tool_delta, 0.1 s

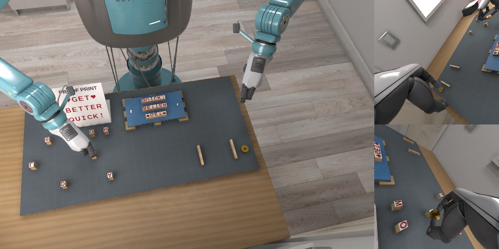R -280 815 297, -1 100 1, 69 1 -72, 10, tips 18 29 106, 18 64 108, 6 44 63. L 209 692 444, 0 100 0, 21 0 98, 22, tips 15 -21 124, 15 -73 125, 6 -43 74. Base. Camera 876, 4 90 43, 100 -5 0

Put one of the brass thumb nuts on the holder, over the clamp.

R542528500499500524490t500503498i501493497m500500500 L500500500500500500499t500500500i499501500m500500500 B500500500
